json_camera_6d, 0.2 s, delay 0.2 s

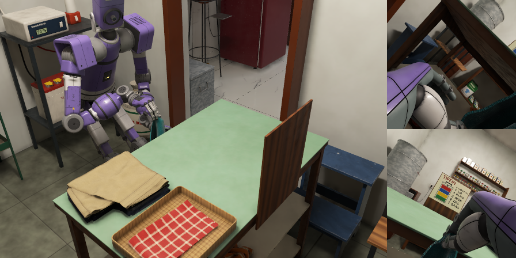R -176 -62 1819, 60 80 1, 47 -33 -82, 0, tips 17 40 125, 21 53 126, 3 48 126, -13 47 122. L -145 59 2004, 12 66 -75, -99 8 -10, 36, tips 15 -23 124, 21 -73 125, 4 -74 125, -12 -73 122. Base. Camera 1766, -2 -84 -54
{"right": {"position": [-0.176, -0.062, 1.819], "rotation": [0.654, -0.494, 0.573, 0.467, -0.333, -0.819], "gripper": 0.000, "thumb": [0.017, 0.040, 0.125], "index": [0.021, 0.053, 0.126], "middle": [0.003, 0.048, 0.126], "ring": [-0.013, 0.047, 0.122]}, "left": {"position": [-0.145, 0.059, 2.004], "rotation": [0.005, -0.751, -0.660, -0.992, 0.077, -0.096], "gripper": 0.036, "thumb": [0.015, -0.023, 0.124], "index": [0.021, -0.073, 0.125], "middle": [0.004, -0.074, 0.125], "ring": [-0.012, -0.073, 0.122]}, "base": [0.000, 0.000, 0.000]}

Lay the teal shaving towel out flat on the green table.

{"right": {"position": [-0.176, -0.063, 1.819], "rotation": [0.654, -0.494, 0.573, 0.466, -0.333, -0.820], "gripper": 0.000, "thumb": [0.017, 0.060, 0.118], "index": [0.020, 0.040, 0.121], "middle": [0.004, 0.043, 0.123], "ring": [-0.013, 0.047, 0.122]}, "left": {"position": [-0.148, 0.068, 1.983], "rotation": [-0.015, -0.814, -0.581, -1.000, 0.024, -0.007], "gripper": 0.025, "thumb": [0.016, -0.035, 0.122], "index": [0.021, -0.065, 0.124], "middle": [0.004, -0.070, 0.125], "ring": [-0.012, -0.073, 0.122]}, "base": [0.000, 0.000, 0.000]}
